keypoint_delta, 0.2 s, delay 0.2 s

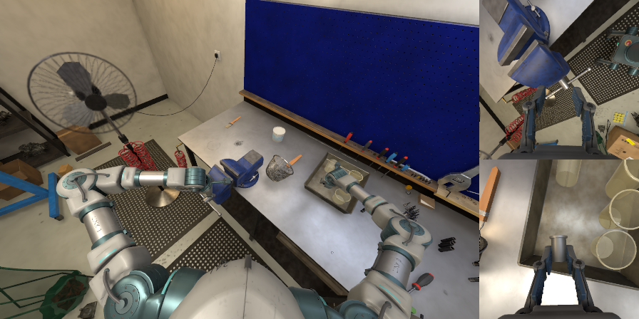R 516 841 508, 20 90 38, 87 1 -49, 23. L -129 663 369, 10 94 34, 5 33 -94, 48. Base. Head 8 50. Camera 951, 0 77 63, 100 0 0

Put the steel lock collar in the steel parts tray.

R523528516521499493482499514 L499500500502500500501500500 B500500500
